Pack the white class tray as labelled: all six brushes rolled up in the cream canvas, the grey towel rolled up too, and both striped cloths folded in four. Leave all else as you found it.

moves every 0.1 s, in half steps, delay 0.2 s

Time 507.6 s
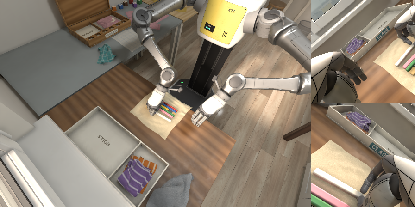C556 R509693363500600500438500421001t518538622i519562623m507548569r489545562e485614459 L563670343493600494578509562060t512488634i525412635m506411635r488410631e673599351

Rt500497500i500504500
Rt499495500i499505500
Rt499495500i499503500
Rt499496500i500501500
Rt499497500
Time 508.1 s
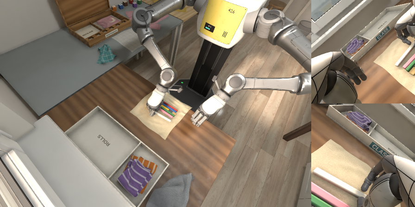C556 R509694363500600500438500421007t517535621i519568623m507548569r489545562e485614459 L563670343493600494578509562060t512488634i525412635m506411635r488410631e673599351

hold
hold
hold
R501494503t500500501
R504490501t500501501
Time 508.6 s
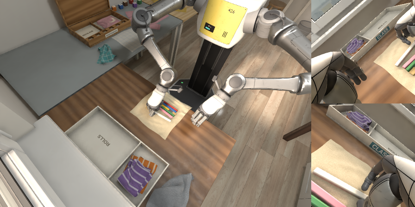C556 R509694363500600500438500421010t517531621i519568623m507548569r489545562e485614459 L563670343493600494578509562060t512488634i525412635m506411635r488410631e673599351

R507490498
R508494494t500502500i499500500m500499505r500499504
R508498494t500501500m500499507r500499506
R508500496i499501501m500499508r500499506
R504500499m500500505r500499505
